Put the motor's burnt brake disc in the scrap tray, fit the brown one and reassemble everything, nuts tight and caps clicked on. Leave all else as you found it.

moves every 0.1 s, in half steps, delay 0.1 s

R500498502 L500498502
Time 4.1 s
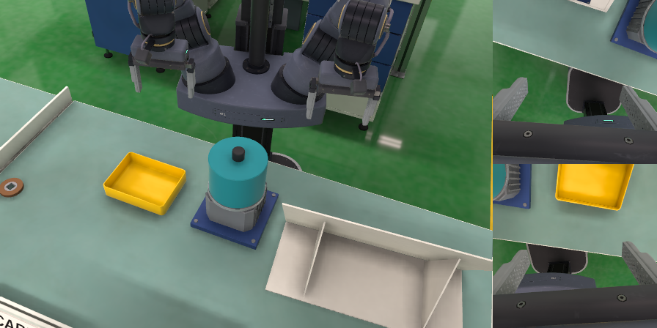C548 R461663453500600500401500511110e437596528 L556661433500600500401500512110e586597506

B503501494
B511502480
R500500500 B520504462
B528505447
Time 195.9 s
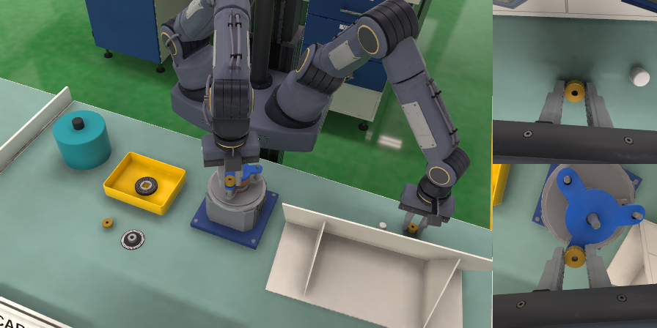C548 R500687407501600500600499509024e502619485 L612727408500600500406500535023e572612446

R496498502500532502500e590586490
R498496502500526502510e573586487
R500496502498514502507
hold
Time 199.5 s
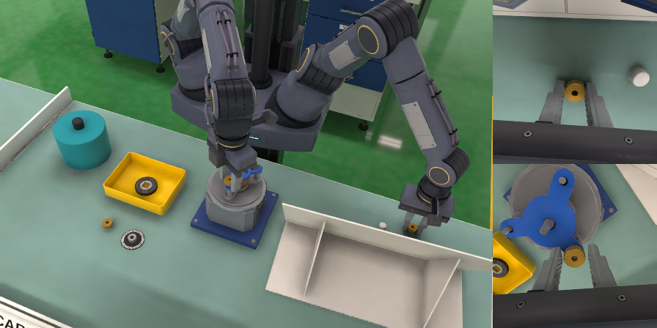C548 R500686407500600500575501434031e483612482 L612727408500600500406500535023e572612446

R498500502500386498500e475500492
R498498502500398500500
R500498504500428500500
R498498504500452500500
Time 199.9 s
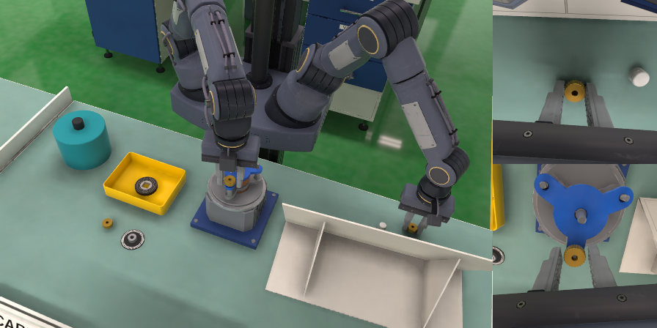C548 R500686407500600501600500498031e479612481 L612727408500600500406500535023e572612446

R498500502500460500500e478502493
R498500504500462500500e455506485
R498500504500460498500e426516473
R498498502500470498500e432518474
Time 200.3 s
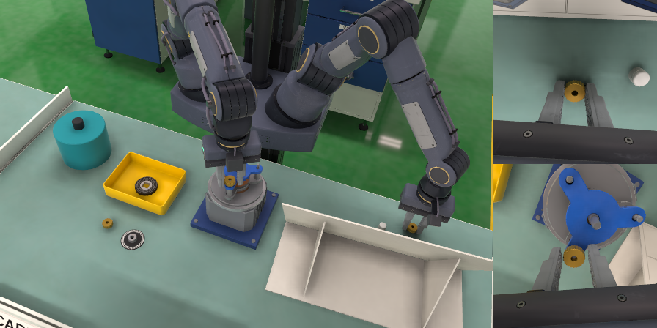C548 R500687407500600501596500527031e469613478 L612727408500600500406500535023e572612446

hold
hold
R500498504500500500469
hold
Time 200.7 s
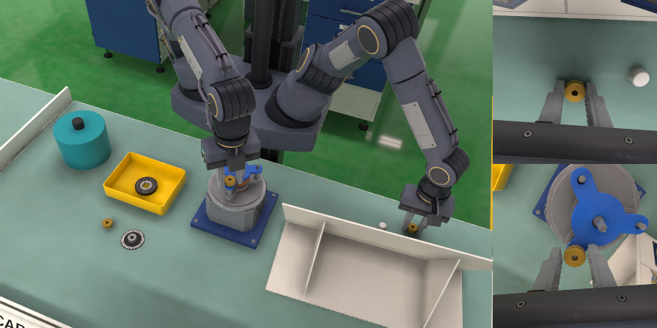C548 R500686407500600501594500533031e465614476 L612727408500600500406500535023e572612446

hold
hold
hold
hold
R500498502498548500500
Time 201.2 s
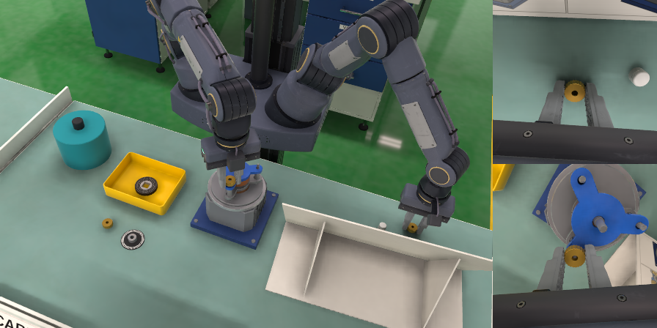C548 R500686407500600501594500533023e465614477 L612727408500600500406500535023e572612446

R500498502500594500500
R500498502500614500500
R500498502500614500500
R498498502500614500500
